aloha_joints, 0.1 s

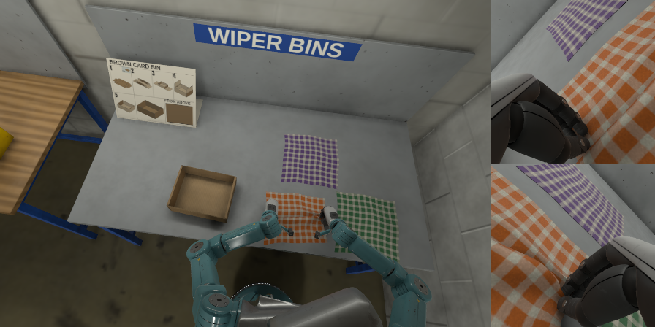R joints 56 34 -67 110 24 -79 62, 514 -116 835, 1 1 -100, 100 10 1, 0, tips 16 43 123, 21 56 125, 5 58 125. L joints 40 25 -50 115 9 -94 59, 489 122 836, 1 0 -100, -100 -9 -1, 2, tips 15 -39 124, 21 -55 125, 4 -56 125. Torso joints 279. Base. Camera 141 211 1978, 44 6 -90, 22 -98 5
[0.697, 0.443, -0.878, 2.009, 0.161, -1.640, 1.022, 0.02, 0.015, -0.039, 0.124, 0.021, -0.055, 0.125, 0.004, -0.056, 0.125, 0.981, 0.593, -1.167, 1.917, 0.419, -1.381, 1.078, 0.00, 0.016, 0.043, 0.123, 0.021, 0.056, 0.125, 0.005, 0.058, 0.125, 0.279, 0.000, 0.000, 0.000]

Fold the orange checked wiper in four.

[0.710, 0.440, -0.869, 2.019, 0.173, -1.663, 1.015, 0.11, 0.015, -0.034, 0.125, 0.021, -0.061, 0.126, 0.004, -0.059, 0.125, 0.979, 0.593, -1.169, 1.914, 0.418, -1.379, 1.078, 0.00, 0.016, 0.052, 0.120, 0.020, 0.048, 0.122, 0.004, 0.054, 0.123, 0.278, 0.000, 0.000, 0.000]
